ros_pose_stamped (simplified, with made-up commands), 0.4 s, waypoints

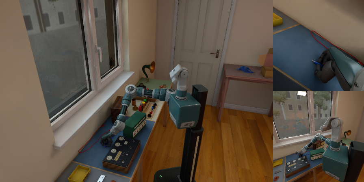R 634 -62 -3, 9 20 -97, 91 -41 0, 0, tips 18 36 106, 19 55 108, 7 44 65, -10 41 58, -21 40 53. Base. Camera 613 1136 1084, -17 -88 -45, -98 20 -1
pose: {position: {x: 0.6339, y: -0.0625, z: -0.0027}, orientation: {x: -0.834, y: -0.541, z: -0.095, w: 0.060}}
gripper: {position: 0.0000}
thumb: {thumb_x: 0.0176, thumb_y: 0.0361, thumb_z: 0.1057}
index: {index_x: 0.0187, index_y: 0.0550, index_z: 0.1082}
middle: {middle_x: 0.0068, middle_y: 0.0437, middle_z: 0.0653}
ring: {ring_x: -0.0097, ring_y: 0.0407, ring_z: 0.0580}
little: {little_x: -0.0214, little_y: 0.0404, little_z: 0.0527}
base: {forward: 0.0000, left: 0.0000, turn_left: 0.000}

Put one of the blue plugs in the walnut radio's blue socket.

pose: {position: {x: 0.6284, y: -0.0677, z: 0.0336}, orientation: {x: -0.843, y: -0.524, z: -0.099, w: 0.065}}
thumb: {thumb_x: 0.0196, thumb_y: 0.0522, thumb_z: 0.0959}
index: {index_x: 0.0226, index_y: 0.0380, index_z: 0.0952}
middle: {middle_x: 0.0068, middle_y: 0.0446, middle_z: 0.0629}
ring: {ring_x: -0.0106, ring_y: 0.0420, ring_z: 0.0567}
little: {little_x: -0.0209, little_y: 0.0407, little_z: 0.0523}
base: {forward: 0.0000, left: 0.0001, turn_left: 0.000}
